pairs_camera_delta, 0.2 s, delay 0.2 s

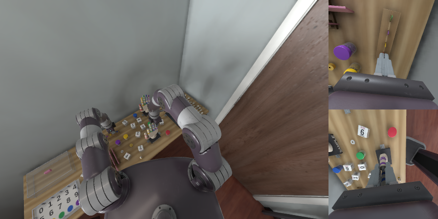R -66 115 851, 0 61 79, 63 61 -48, 16. L -449 199 972, -1 61 79, -52 -68 52, 1. Base. Camera 939, 0 -61 -79

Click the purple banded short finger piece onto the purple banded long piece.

R: position x=+1 y=+8 z=+9 rotation rx=+0.2 ry=+0.3 rz=+0.3 grip=-16 | L: position x=+0 y=+0 z=+0 grip=-1 | base forward=+0 left=+0 turn_left=+0.0
